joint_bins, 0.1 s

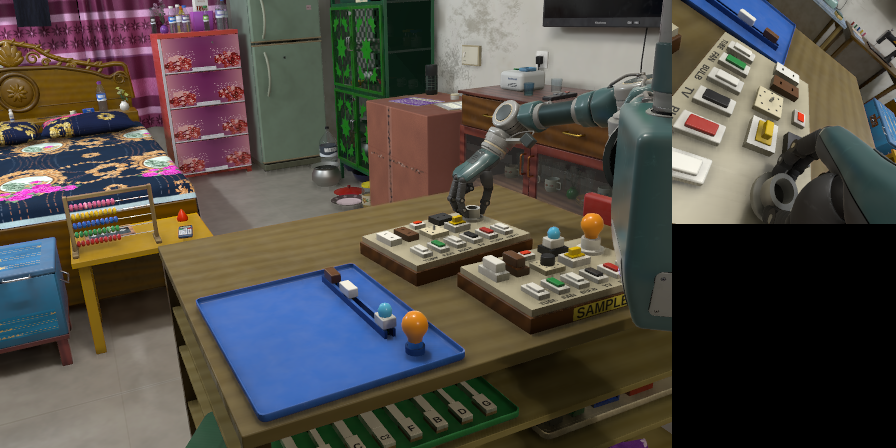R joints 82 99 -97 64 135 -67 -80, 350 -637 67, 0 1 -100, 84 54 0, 27, tips 16 25 124, 24 66 125, 6 67 125, -10 43 56, -22 42 51. Torso joints 598. Base. Camera 190 749 528, 32 -89 -33, -95 -32 -6

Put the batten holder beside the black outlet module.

128 128 127 128 129 129 128 30 129 132 126 127 126 127 128 126 127 128 128 128 128 128 128 128 128 128 128
